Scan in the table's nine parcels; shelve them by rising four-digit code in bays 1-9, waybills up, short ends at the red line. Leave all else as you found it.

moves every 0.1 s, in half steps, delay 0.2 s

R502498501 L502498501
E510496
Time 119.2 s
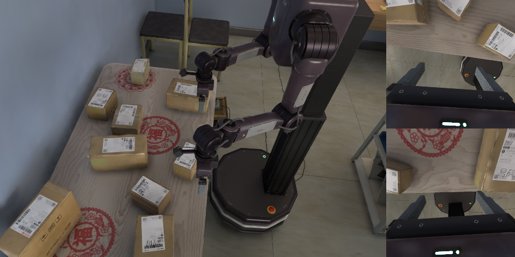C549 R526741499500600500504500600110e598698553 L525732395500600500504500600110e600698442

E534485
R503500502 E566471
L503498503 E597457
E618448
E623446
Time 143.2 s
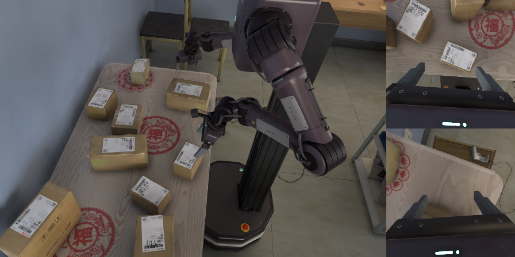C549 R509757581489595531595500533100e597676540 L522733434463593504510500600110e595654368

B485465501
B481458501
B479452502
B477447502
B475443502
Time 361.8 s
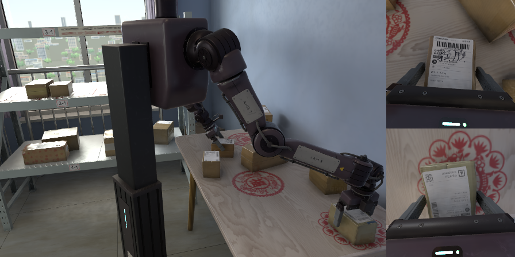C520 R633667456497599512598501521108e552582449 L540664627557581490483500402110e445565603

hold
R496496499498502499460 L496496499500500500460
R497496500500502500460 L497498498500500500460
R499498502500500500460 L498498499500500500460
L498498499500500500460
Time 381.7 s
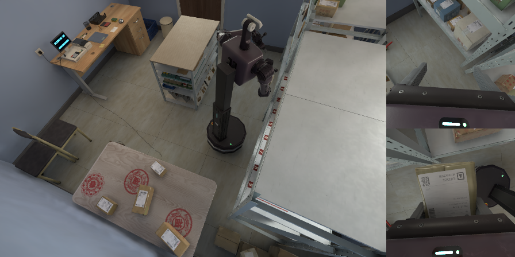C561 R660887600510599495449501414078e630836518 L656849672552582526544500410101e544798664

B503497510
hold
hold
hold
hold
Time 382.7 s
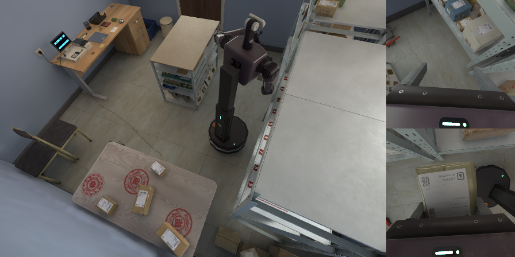C561 R660887606511599496457501410078e637836523 L650849679550582530552500414101e540798661

R496452502
R496412505
R499396504500502500500
R508400499
R537426484
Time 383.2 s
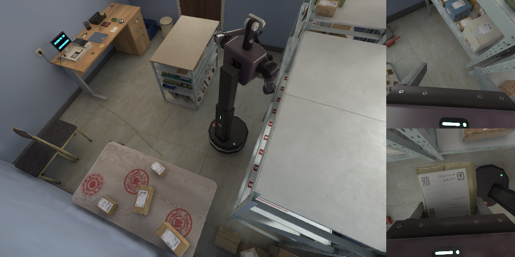C561 R659877607511599496457501410078e642835524 L650849679550581530552500414101e539798661

R565458468e504502488
R579484456e492508478
R584498455
R585502456
R584502457
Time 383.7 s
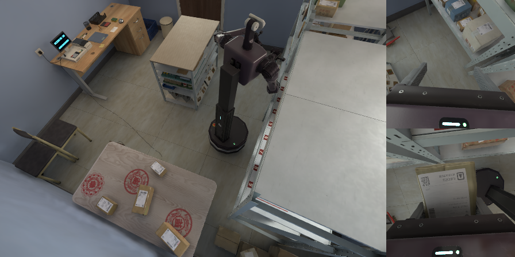C561 R671861602510599496456501410078e648833522 L650849679550581530552500414101e539798661

R582502456
R582504456
R585504456
R585502456
R584502455
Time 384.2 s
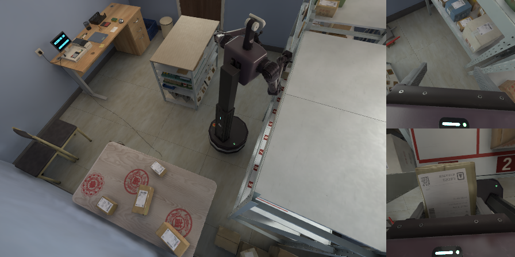C561 R695862591510599496456501410078e649833518 L650849679550581530552500414101e539798661

R582502456
R574504460
R566506466
R554508472
R539510478
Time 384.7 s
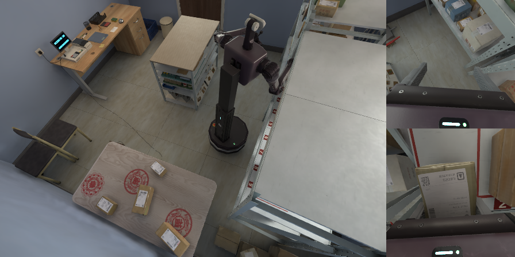C561 R718864579510599496456501410078e653832519 L650849678550581530552500414101e539798661

R521512486
R505514494500500500500
R498508499
hold
hold
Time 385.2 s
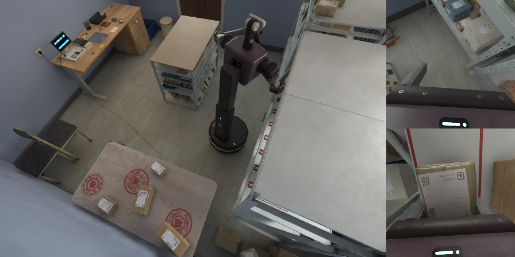C561 R728868575510599496456501410078e654831521 L650849678550581530552500414101e539798661

hold
R498502499500500500512
hold
hold
hold
hold
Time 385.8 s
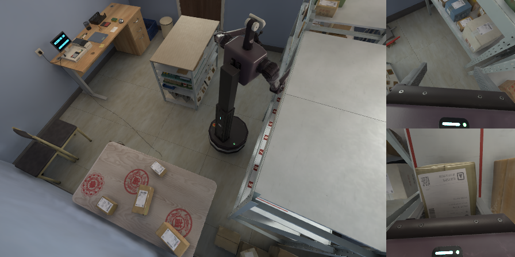C561 R727868575510599495456500410079e654830521 L650849678550581530552500414101e539798661

hold
R491498498
R460498514
R428498531
R413498540
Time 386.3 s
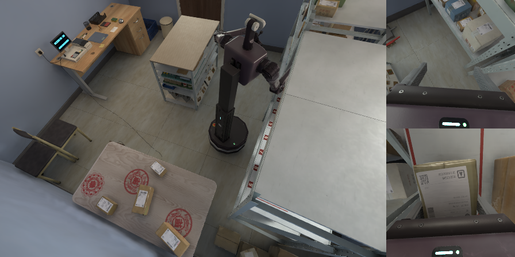C561 R726868576510599495456500410090e654831521 L650849678550581530552500414101e539798661

R410498540
R413496540
R418494537500500500500
R437478526498500493500
R464460509495498488500
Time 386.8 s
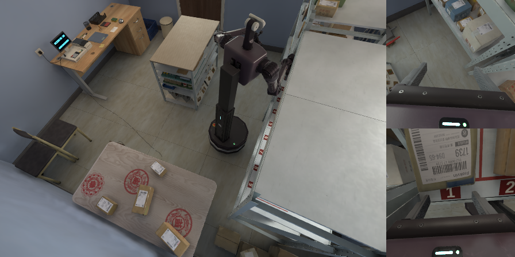C561 R702868587511599495456500410090e649834518 L650849679550581530552500414101e539798661

R513442485492496481500
R554432462491494477500 L501498493
R573430446489494476500 L498500483500504500500
R570434436489496476520 L494502467500510500509
R555444426491496480500 L485506439500520500500
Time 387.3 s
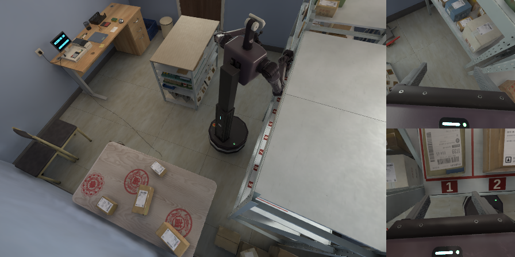C561 R703854585528595489459501409090e658830512 L650849678550581530551500414101e539798661

R537458417493496484500 L480510411500528500500
R520474416495498488500 L475510397500534500500
R509488420 L476512390500536500500
R505496424498500496500 L476514390500536500500
R504498426497498495500 L476516390500536500500
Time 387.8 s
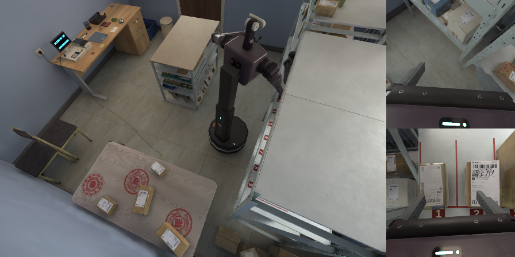C561 R715843564543589484462501407110e665824495 L645852657555582517529500404110e533798660

R502496424497498495500 L475514392500536500500
R502496424497500495500 L475514392500536500500
R501496426497500495500 L473514390500536500500
R501496426498500496500 L473514390498536499500e502512494
R501496426498500496500 L473512390498536499500
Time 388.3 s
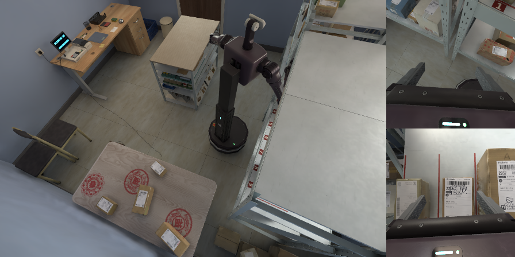C561 R716842544547587482463501407110e659822477 L639856627558582497495500400110e528799658

R502496424497500495500 L472512392500536500500
R501494426497500495500 L472514392500536500500
R501494426497500495500 L471514391500536500500
R501496426497500495500 L471514391500536500500
R501496426497500495500e442500479 L469514392500536500500
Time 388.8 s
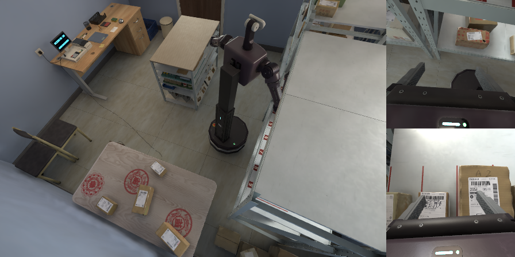C561 R717841523551584481464501407110e647819463 L632860597554581478461500408110e530805655

R500496428498500496500e438508491 L471514393499536502500
R500496433498500496500e438516503 L472514402499534502500
R500498459 L481508441500520500500
R499498486 L492502481
R497498500498500499500
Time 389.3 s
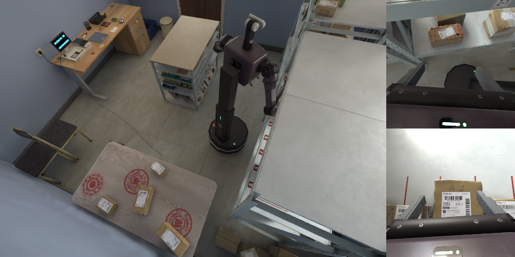C561 R717840504554582480465501406110e629822459 L624864568543582461434500425110e538816649

hold
R497498500
hold
hold
R494498501 L496500502
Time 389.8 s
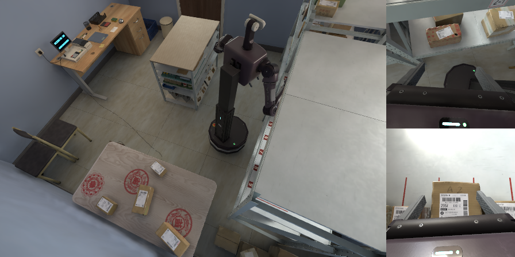C561 R718840503554581480465500406110e627822460 L624864568543582461433500426110e539817648

L496502502
hold
L497500500
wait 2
B497500497
B490500488
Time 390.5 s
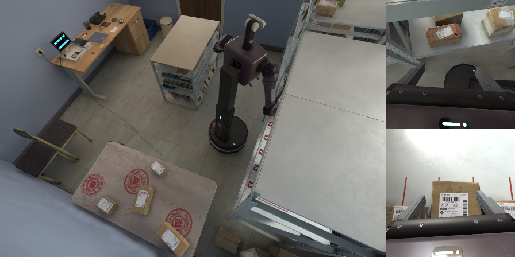C561 R717840504554582480465500406110e627822459 L624864568543582461433500426110e539817648

B479501476
B468502464
B458502453
R489496495 B450502443
B443504435
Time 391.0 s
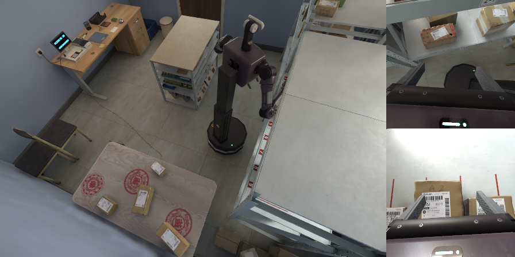C561 R708840489553582476459500409110e614821450 L620864560540582458428500430110e539817645

B439505430
B437505427
B435505426
B436505427
B440505431
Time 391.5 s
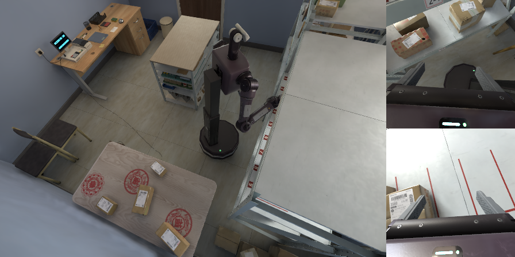C561 R663840439545582464437500422110e564821426 L595864530529582450413500450110e539817633

B445504436
B451503444
B459502453
B469501464
B479501476
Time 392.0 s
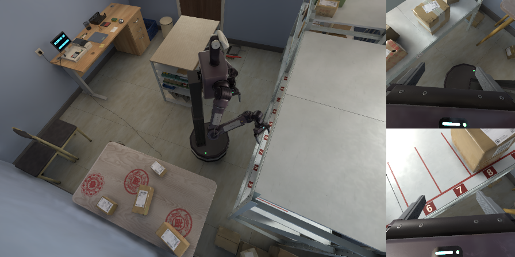C561 R611840405536582454421501439110e508822415 L567864509516582445404500472110e536816622

B490500488
B498498495
B499494492
B496489484
B492484475
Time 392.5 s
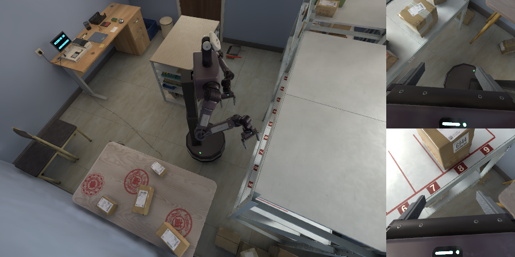C561 R587840394531581451415501447110e490822415 L553864503511582443402500482110e535817618

B490479467
B487474460
B485469454
B483466447
B482463441
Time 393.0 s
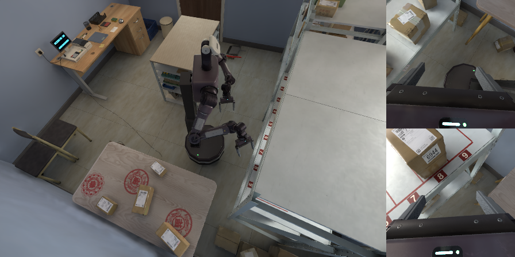C561 R570840376525581448410500457110e474822406 L548864487504582442400500493110e542817603

B480459435
B478456431
B476454427
B475452424
B475450422
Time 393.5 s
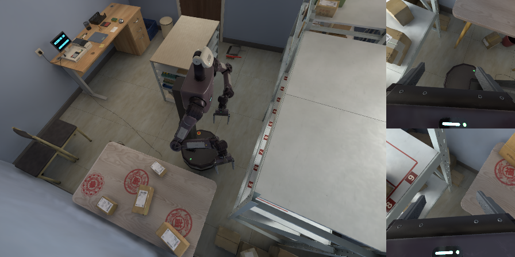C561 R525840341512581443402500479110e439822393 L530864454491582443401500516110e550817569

B474449420
B473449419
B473449419
B474449419
B475450421
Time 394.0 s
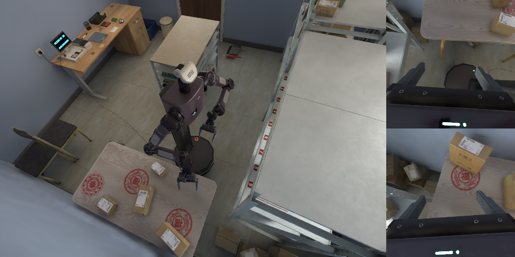C561 R456840313495582442400500509110e390822389 L494864419474582449411500545110e549817523

B475451423
B476453426
B478456430
B479459435
B481461440
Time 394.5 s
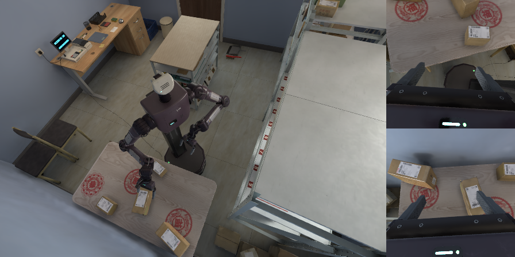C561 R382840307478582447408500539110e342822399 L451864397460582459428500570110e534817480

B483465445
B485469452
B487473459
B490478466
B492483473
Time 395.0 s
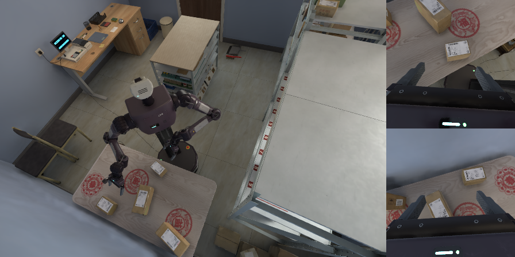C561 R328840317467582453419501558110e309821416 L415864390452582469446500584110e515816452

B494488481
B497493489
hold
hold
hold
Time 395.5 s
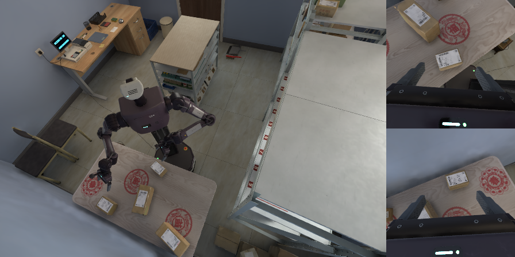C561 R307840325462582456424501566110e297821425 L400864390449582473454500589110e505816442

hold
hold
hold
R499504502 L499504502
R501514503e499516497 L501516503e500516500
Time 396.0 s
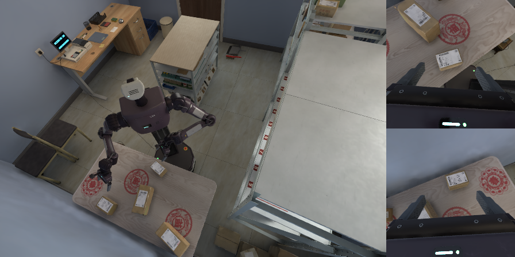C561 R308840325462582456424500566110e298822425 L401864389449582473454500589110e505817442

R503528503e497532497 L503530503e501532498
R503540503e499542497 L503540503e500542500
R501548503e504544501 L502550501e501542504
R499548502e504544501 L499550502e499542504
R501542503e501542498 L499542504e500540500
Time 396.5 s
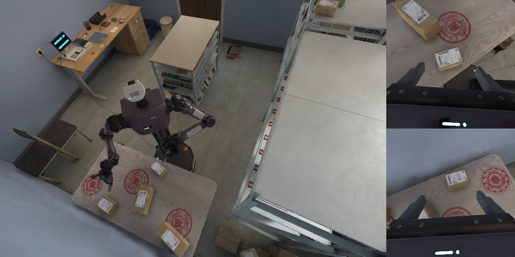C561 R308846325462582456425500566110e298828425 L401871390449582473454500589110e505823442

R501540503e501542498 L501540503e500540500
R501538503e501540498 L502538501e500540500
R501536503e499540497 L501536503e501540498
R501536503e499540497 L501538503e501540498
R501538503e499540497 L501540503e501540498
